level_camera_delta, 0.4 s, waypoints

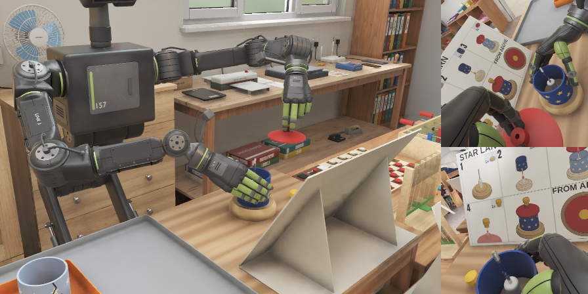R 95 487 1031, 63 60 50, 62 0 -78, 96, tips 15 -11 123, 21 104 125, 4 105 125, -12 105 121, -28 103 103. L 195 373 1152, 0 100 0, 9 0 100, 16, tips 15 -30 124, 23 -61 125, 6 -60 124, -10 -43 56, -22 -41 51. Base. Camera 1373, 1 36 93, 100 -3 0

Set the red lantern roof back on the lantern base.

R499514498521501473500t500499500i500500500m500500500r500499500l500500500 L447495432500485500485t502488497i499508497m500504498r500500500l500500500 B500500500
